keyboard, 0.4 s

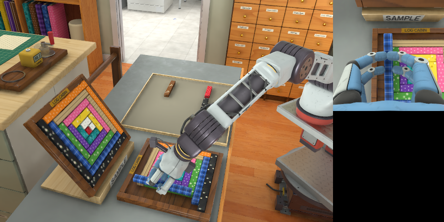R -21 694 630, -49 86 13, 26 0 97, 0, tips 18 -9 130, 18 4 130, -18 16 131, -18 -16 131. Base. Camera 758, 1 58 82, 100 -2 0

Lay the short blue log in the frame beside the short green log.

> d1 f5 s5
